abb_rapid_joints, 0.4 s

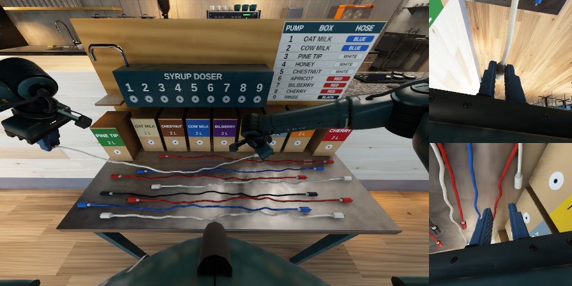R joints 101 27 -119 99 -111 83 -35, 523 -193 890, 33 -41 -85, 90 39 17, 26. L joints 98 74 -87 109 -113 113 -69, 418 471 1032, 6 51 -86, -99 11 0, 15. Torso joints 368. Base. Head 0 41. Camera 113 0 1304, 75 0 -66, 0 -100 0
T_ROB_R: MoveAbsJ [101.4,26.7,-119.1,98.6,-110.8,82.6,-35.2], vmax, fine, tool0;
T_ROB_R: g_MoveTo 25.8;
T_ROB_L: MoveAbsJ [97.8,73.9,-86.6,109.1,-113.4,112.7,-68.9], vmax, fine, tool0;
T_ROB_L: g_MoveTo 14.6;
Set_torso [368.5];
Set_base [0.0,0.0,0.0];
Set_head [0.1,41.3];

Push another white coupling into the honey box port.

T_ROB_R: MoveAbsJ [94.9,20.8,-119.0,84.0,-111.5,79.2,-35.0], vmax, fine, tool0;
T_ROB_L: g_MoveTo 0.0;
Set_base [-0.2,-0.1,0.0];
